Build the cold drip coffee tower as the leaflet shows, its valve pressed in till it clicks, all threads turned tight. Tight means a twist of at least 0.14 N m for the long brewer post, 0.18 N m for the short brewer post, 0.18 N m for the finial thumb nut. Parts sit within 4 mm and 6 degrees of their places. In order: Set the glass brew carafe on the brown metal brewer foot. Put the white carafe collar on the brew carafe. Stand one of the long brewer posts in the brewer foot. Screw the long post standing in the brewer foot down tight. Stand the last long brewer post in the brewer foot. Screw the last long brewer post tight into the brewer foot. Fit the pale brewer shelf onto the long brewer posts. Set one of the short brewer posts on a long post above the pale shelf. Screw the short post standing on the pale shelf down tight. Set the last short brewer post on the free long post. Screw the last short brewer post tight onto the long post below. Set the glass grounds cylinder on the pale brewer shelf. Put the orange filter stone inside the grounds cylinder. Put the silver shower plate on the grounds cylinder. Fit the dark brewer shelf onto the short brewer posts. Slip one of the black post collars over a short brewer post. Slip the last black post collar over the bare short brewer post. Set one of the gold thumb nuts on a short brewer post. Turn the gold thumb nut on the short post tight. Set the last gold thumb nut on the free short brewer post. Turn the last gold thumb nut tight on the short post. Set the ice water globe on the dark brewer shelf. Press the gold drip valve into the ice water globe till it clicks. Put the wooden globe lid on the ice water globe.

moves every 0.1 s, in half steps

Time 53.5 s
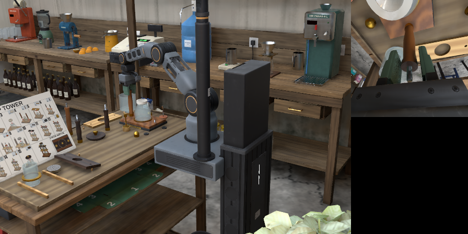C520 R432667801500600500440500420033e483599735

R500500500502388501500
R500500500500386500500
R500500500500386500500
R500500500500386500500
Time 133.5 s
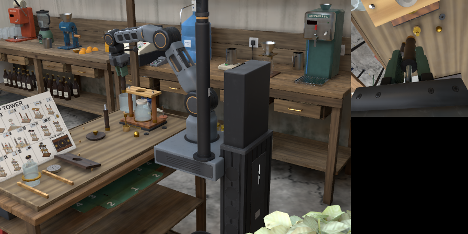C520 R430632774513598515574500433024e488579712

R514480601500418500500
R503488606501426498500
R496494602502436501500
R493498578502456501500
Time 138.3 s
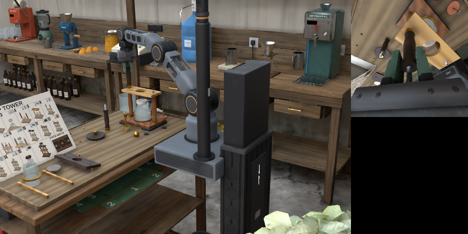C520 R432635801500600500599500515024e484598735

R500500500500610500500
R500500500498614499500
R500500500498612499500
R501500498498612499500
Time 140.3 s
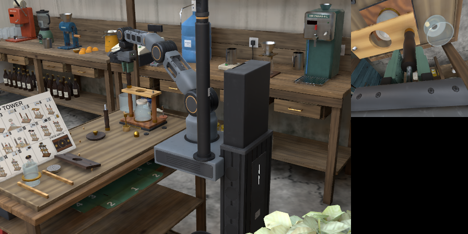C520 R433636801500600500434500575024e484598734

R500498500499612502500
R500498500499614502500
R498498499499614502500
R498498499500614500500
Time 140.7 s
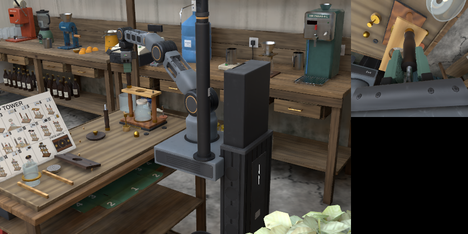C520 R433636801500600500511500599024e484598734

R500498500500612500500
R500498500499606502500
R501498498499568502500
hold
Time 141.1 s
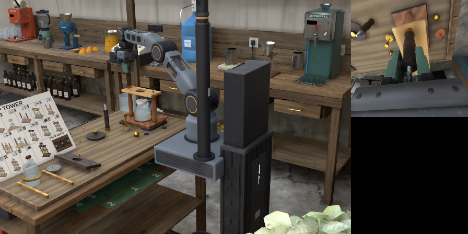C520 R433636801500600500566500575024e484598734

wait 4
R500496500
hold
hold
R501496498500500500510
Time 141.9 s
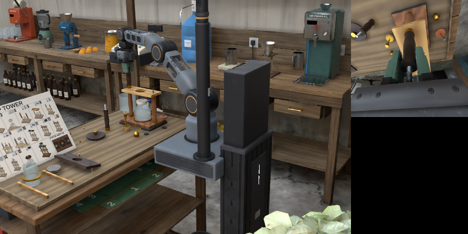C520 R433636801500600500566500575024e484598734

R501496498500498500500
R501496498499490502500
R501496498499474502500
R500496500500438500500
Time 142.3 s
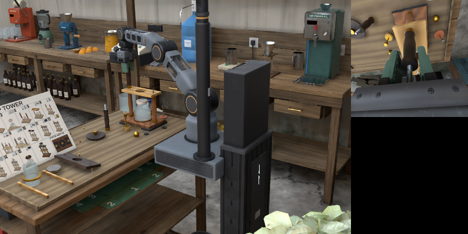C520 R433635801500600500561500579030e484597734

R500500500500406500500
R500502500500390500500
R500502500500388500500
R500500500500388500500
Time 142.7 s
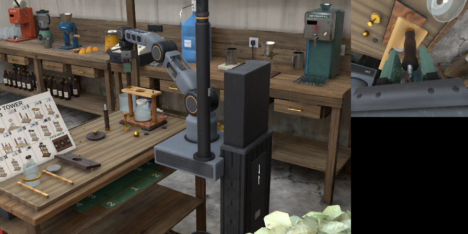C520 R433635800500600500498500600034e484598734

R500500500500388500500
R500500500502386501500
R500500500502386501500
R500500500500386500500
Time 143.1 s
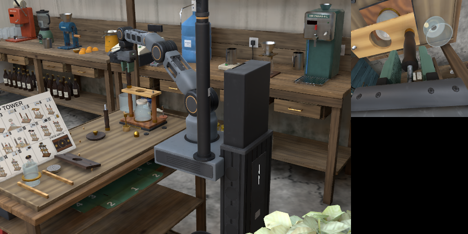C520 R432635801500600500419500558034e484597734

R500500500500388500500
R500500500500388500500
R500500500502386501500
R500500500502386501500
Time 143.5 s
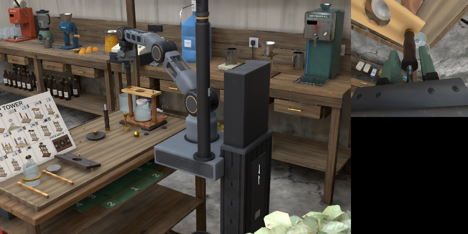C520 R432635801500600500402500480034e484598734

R500500500500386500500
R500500500500388500500
R500500500502388501500
R502500501502388501500
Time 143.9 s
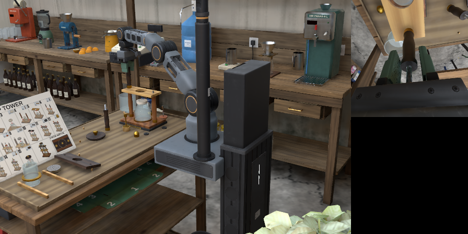C520 R432635801499600500449500414034e484598734

R502500501501386498500
R500500500501386498500
R498500499502388501500
R500500500501388503500
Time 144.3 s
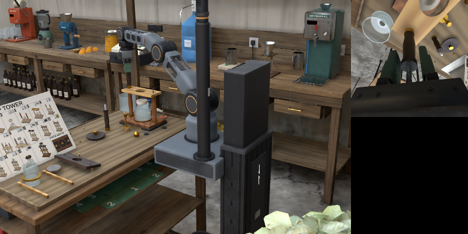C520 R432635801500600500528500404034e484598734

R500500500500386500500
R500500500501388498500
R500500500500388500500
R500500500500386500500
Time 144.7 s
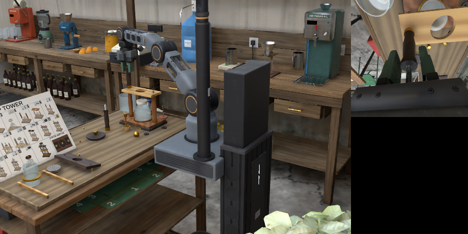C520 R432635800500600500590500456034e484598735

R500500500502386501500
R500500500502388501500
R500498500500396500500
R500500500500432500500
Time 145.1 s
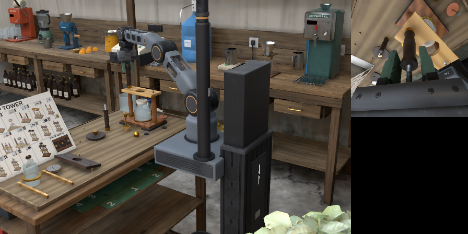C520 R433635801500600500594500535034e484598735

hold
hold
hold
hold
hold
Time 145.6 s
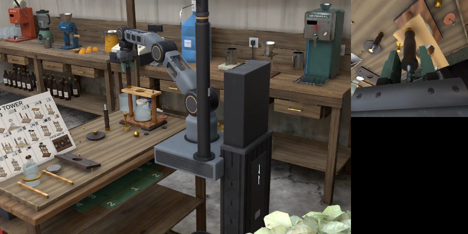C520 R433635800500600500589500545034e484597734

hold
R501500503
hold
R500502500
hold
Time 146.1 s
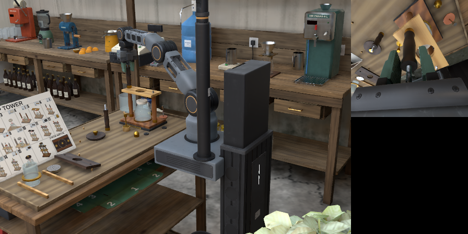C520 R433635801500600500589500545034e484598734

hold
R500500500500500500466
R500500500500502500500
R500500500500510500500
R500500500500526500500
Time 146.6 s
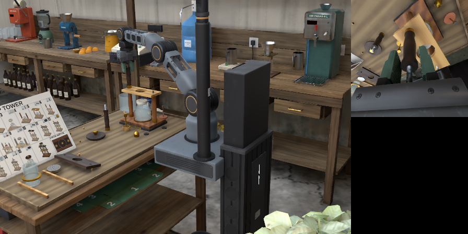C520 R433636801500600500591500542030e484598734

R500500500500560500500
R500500500500594500500
R500500500498610499500
R500500500498612499500
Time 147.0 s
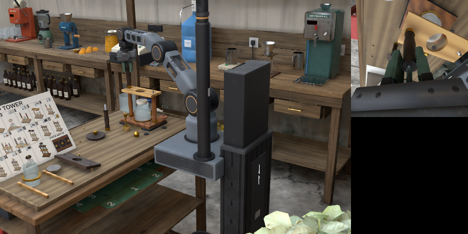C520 R432636801500600500600500494024e484598734

R502500501500612500500
R503500499500614500500
R500500500498614499500
R500500500498612499500
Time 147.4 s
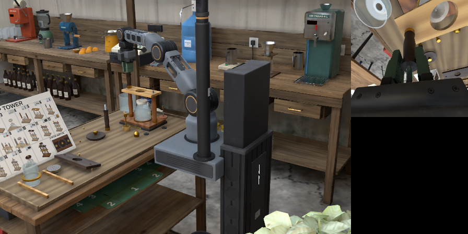C520 R432636801500600501555500416024e484598734

R501500498497612501500
R501500498497614501500
R501500498497614501500
R501500498498614499500
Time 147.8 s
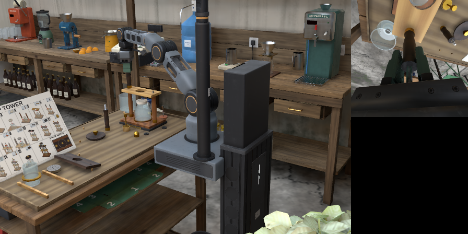C520 R432636801500600501476501403024e484597734

R501500498497614501500
R503500499497614501500
R501500498497612501500
R501500498497612501500
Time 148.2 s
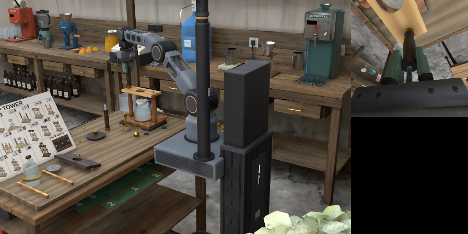C520 R432636801500600501412501452024e484597734

R501500498497614501500
R501500498497614501500
R501500498497614501500
R501500498499612502500
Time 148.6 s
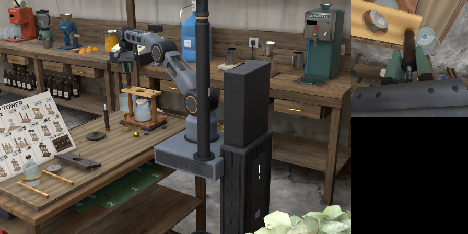C520 R433636801500600500406500533024e484598734

R501500498499612502500
R500498500497612501500
R500498500499614502500
R501498498499614502500
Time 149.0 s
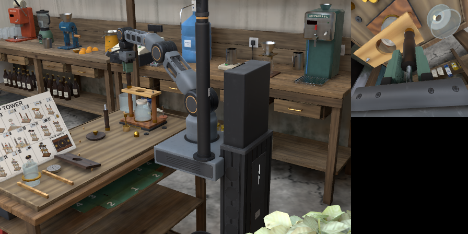C520 R433636801500600500460500592024e484598734

R499498497499614502500
R498498499497612501500
R500498500497614501500
R500498500499606502500
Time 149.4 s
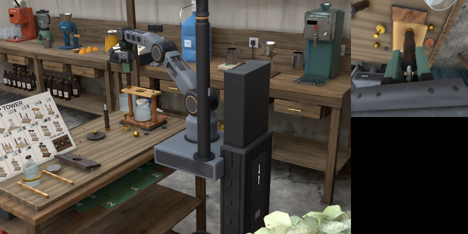C520 R433636801500600500531500595024e484598734

R501498498499568502500
hold
hold
hold
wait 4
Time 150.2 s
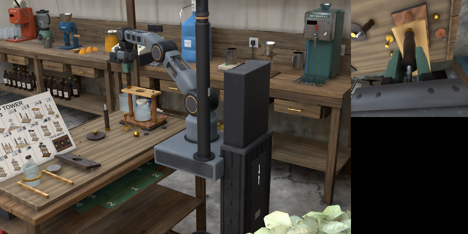C520 R433636801500600500566500575024e484597734

R500496500499500502510
R500496500499498502500
R500496500500488500500
R500498500500474500500
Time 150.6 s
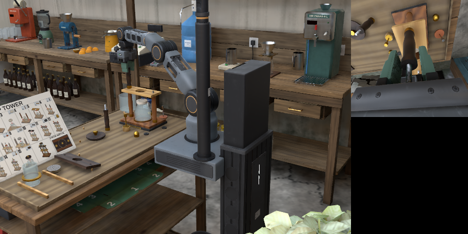C520 R433635801500600501561499579034e484597734

R498502499500440500500
R500502500500406500500
R500500500500390500500
R500500500500388500500
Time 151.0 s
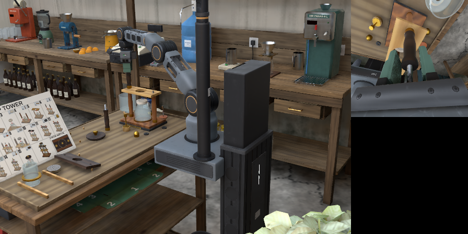C520 R433635801500600500499500600034e484598734

R500500500500388500500
R500500500500386500500
R500500500500386500500
R500502500500386500500
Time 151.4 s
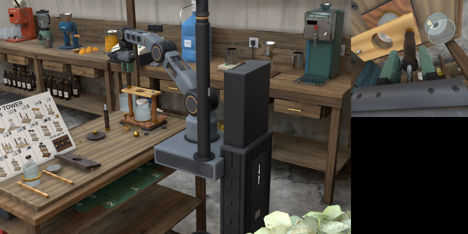C520 R432635801500600500425500567034e484598735

R500500500500388500500
R500500500500388500500
R500500500502388501500
R500500500502386501500
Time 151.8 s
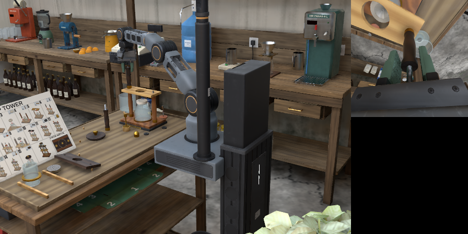C520 R432636801500600500400500490034e484598734

R501498498500386500500
R500500500500386500500
R500500500500388500500
R502500501500388500500
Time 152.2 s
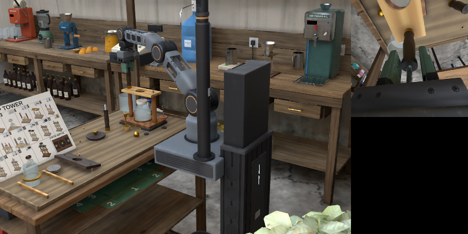C520 R433635801500600500440500420034e484598734

R500500500502386501500
R500500500502386501500
R500500500500388500500
R500500500500388500500
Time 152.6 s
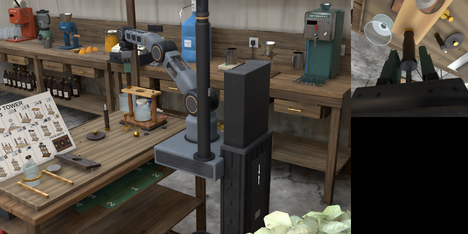C520 R433635801500600500518500402034e484598734

R500500500502386501500
R500498500502386501500
R500500500502386501500
R500502500500388500500
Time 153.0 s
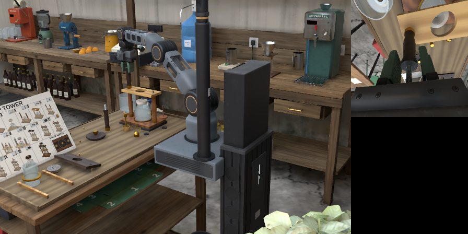C520 R432636801499600500585500447034e484598734

R500500500501388498500
R500498500502386501500
R500500500502386501500
R502500501500396500500
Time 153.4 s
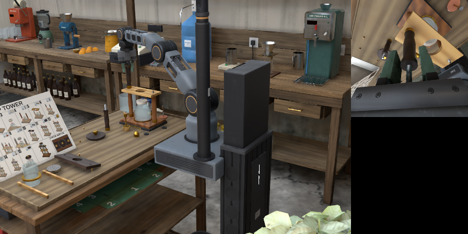C520 R433635801500600500596500526034e484597734

R500500500500434500500
R500500500500474500500
hold
R500500500
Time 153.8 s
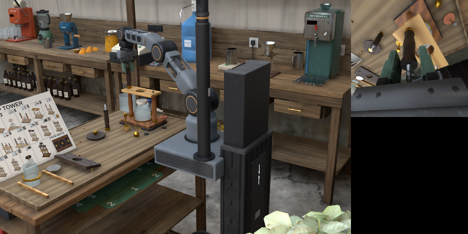C520 R433635801500600500589500545034e484598734

R499502502500500500466
hold
R500500500500504500500
R500500500500512500500
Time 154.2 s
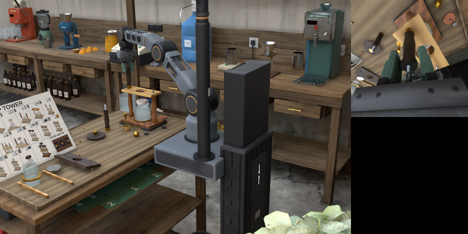C520 R433636801500600500590500544027e484598735

R500500500500526500500
R500500500500560500500
R500500500500594500500
R500500500500610500500
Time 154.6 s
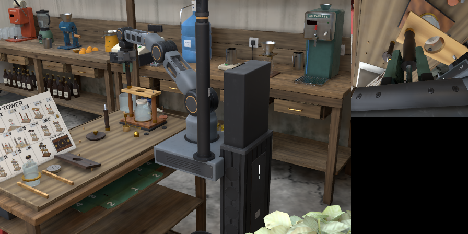C520 R433636801500600500600500495023e484598734

R500500500500614500500
R500500500498614499500
R500500500498612499500
R501500498499612502500
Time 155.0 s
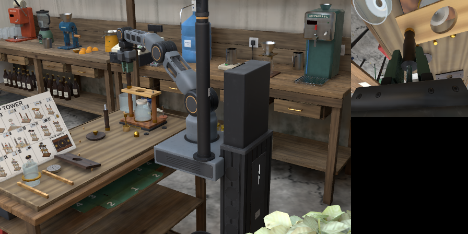C520 R432636801500600500564500423023e484598735

R501500498499614502500
R500500500497614501500
R501500498497614501500
R501500498497614501500
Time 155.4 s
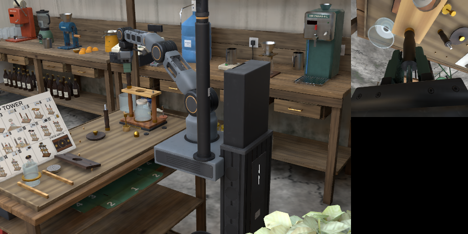C520 R432636801500600501486501401023e484597734

R501500498498612499500
R501500498497614501500
R501500498497614501500
R501500498497612501500
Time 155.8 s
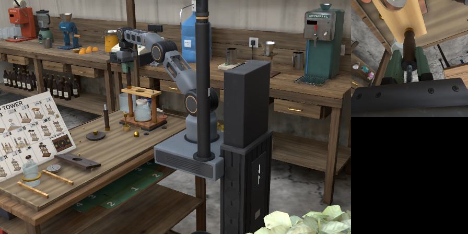C520 R432636801500600501424501435023e484597734

R501500498497612501500
R501500498497614501500
R501500498497614501500
R501500498497612501500
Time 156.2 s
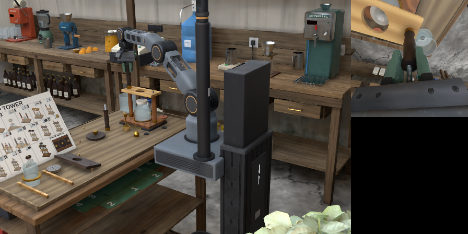C520 R433636801501600501403500523023e484598734

R501500498497612501500
R501500498499614502500
R501500498499614502500
R500500500499614502500
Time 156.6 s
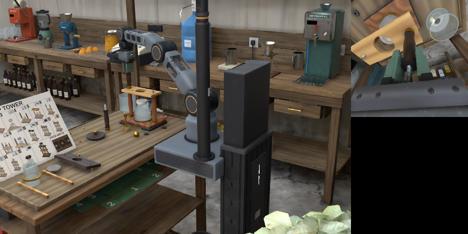C520 R433636801500600500451500587023e484597734

R500500500499614502500
R498500499499612502500
R498498499499612502500
R500498500499614502500
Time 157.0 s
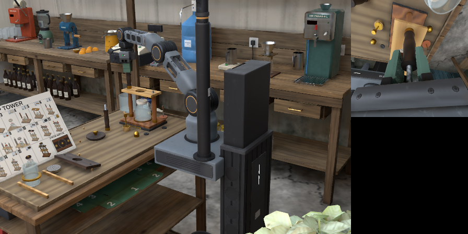C520 R433636801500600500531500595023e484598734

R500498500499606502500
R500498500499568502500
hold
hold
